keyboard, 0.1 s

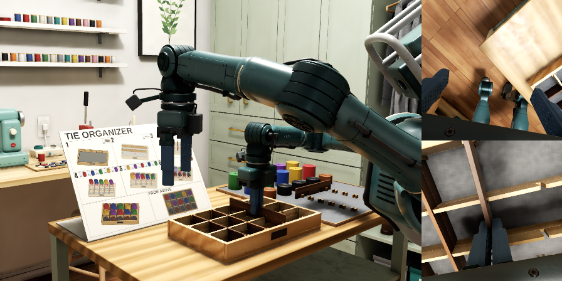R 130 384 1225, 0 100 1, 74 0 67, 4. L -61 201 875, 0 100 0, 21 0 98, 110. Base. Camera 443, 0 16 99, 100 -2 0

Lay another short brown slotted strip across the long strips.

R> f2 x4
